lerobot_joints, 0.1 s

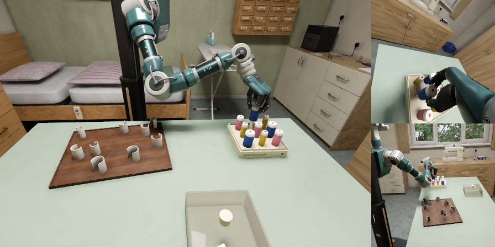R joints 28 32 -17 100 16 -87 38, 597 -269 139, 0 0 -100, 93 -37 0, 27, tips 14 25 124, 23 68 126, 6 66 125, -10 43 56, -22 41 51. Torso joints 763. Base. Camera 473 -997 487, -19 82 -54, 97 24 3
{"j1.pos": 27.6, "j2.pos": 31.9, "j3.pos": -17.3, "j4.pos": 99.6, "j5.pos": 15.7, "j6.pos": -86.7, "j7.pos": 38.4, "grip.pos": 28, "thumb_x.pos": 14.4, "thumb_y.pos": 25.1, "thumb_z.pos": 124.4, "index_x.pos": 23.3, "index_y.pos": 67.9, "index_z.pos": 125.7, "middle_x.pos": 5.9, "middle_y.pos": 66.4, "middle_z.pos": 125.0, "ring_x.pos": -10.1, "ring_y.pos": 43.1, "ring_z.pos": 55.7, "little_x.pos": -21.8, "little_y.pos": 41.5, "little_z.pos": 51.0, "t1.pos": 763.0, "forward.pos": 0.0, "left.pos": 0.0, "turn_left.pos": 0.0}

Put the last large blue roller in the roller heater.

{"j1.pos": 26.3, "j2.pos": 31.7, "j3.pos": -17.5, "j4.pos": 98.6, "j5.pos": 14.9, "j6.pos": -84.5, "j7.pos": 38.7, "grip.pos": 13, "thumb_x.pos": 15.1, "thumb_y.pos": 37.0, "thumb_z.pos": 121.5, "index_x.pos": 22.3, "index_y.pos": 60.8, "index_z.pos": 124.2, "middle_x.pos": 5.9, "middle_y.pos": 61.7, "middle_z.pos": 123.3, "ring_x.pos": -10.2, "ring_y.pos": 43.4, "ring_z.pos": 55.5, "little_x.pos": -21.4, "little_y.pos": 41.4, "little_z.pos": 51.0, "t1.pos": 763.1, "forward.pos": 0.0, "left.pos": 0.0, "turn_left.pos": 0.0}
